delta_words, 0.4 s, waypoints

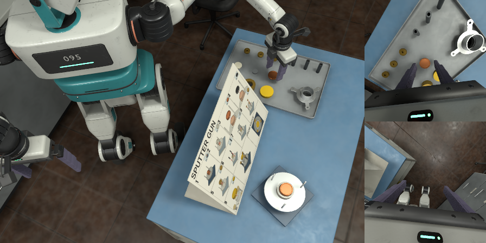R -441 770 253, 0 100 0, -100 0 -9, 128. L 246 1081 731, 0 100 0, 43 0 -90, 60. Base. Camera 1127, -10 89 44, 99 12 0

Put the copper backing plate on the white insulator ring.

R right 0 L left 1 down 20 away 1 tipaway 0 B500500500
